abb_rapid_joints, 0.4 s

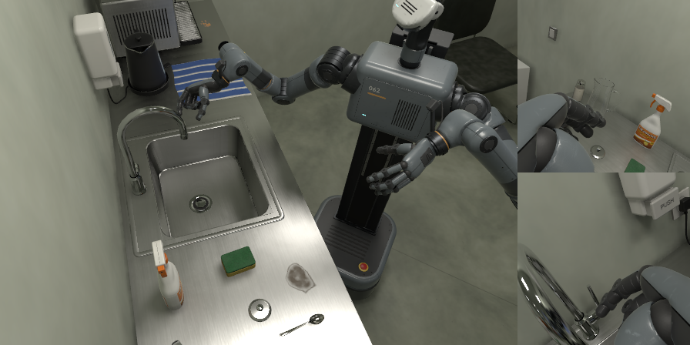R joints -12 37 61 123 -141 85 -98, 424 -572 1177, 82 12 -56, 3 -98 -17, 31, tips 17 13 123, 26 79 125, 6 44 75, -13 40 67. L joints 40 57 -3 131 -109 75 -93, 452 37 1287, 12 -80 -59, -99 -13 -2, 96, tips 17 13 122, 29 -106 124, 6 -107 125, -18 -107 121. Torso joints 713. Camera 1204 79 2092, -56 -29 -77, -47 89 1
T_ROB_R: MoveAbsJ [-11.7,36.8,60.6,123.1,-140.6,85.1,-98.1], vmax, fine, tool0;
T_ROB_R: g_MoveTo 31.4;
T_ROB_R: Set_thumb [16.7,13.5,123.3];
T_ROB_R: Set_index [26.5,79.2,124.7];
T_ROB_R: Set_middle [5.6,43.5,74.6];
T_ROB_R: Set_ring [-13.1,39.8,66.6];
T_ROB_L: MoveAbsJ [39.6,57.2,-2.5,130.8,-108.9,75.0,-93.1], vmax, fine, tool0;
T_ROB_L: g_MoveTo 96.0;
T_ROB_L: Set_thumb [16.8,12.6,122.0];
T_ROB_L: Set_index [29.1,-105.9,123.5];
T_ROB_L: Set_middle [5.6,-106.9,124.6];
T_ROB_L: Set_ring [-18.0,-107.0,121.0];
Set_torso [713.5];

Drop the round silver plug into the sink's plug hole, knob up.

T_ROB_R: MoveAbsJ [-10.1,40.2,55.3,125.3,-137.2,87.3,-100.7], vmax, fine, tool0;
T_ROB_R: g_MoveTo 31.5;
T_ROB_R: Set_thumb [16.7,14.0,123.4];
T_ROB_R: Set_index [26.0,79.0,124.7];
T_ROB_R: Set_middle [5.6,43.3,74.6];
T_ROB_R: Set_ring [-13.1,39.9,66.4];
T_ROB_L: MoveAbsJ [39.6,57.2,-2.6,130.8,-109.0,75.0,-93.1], vmax, fine, tool0;
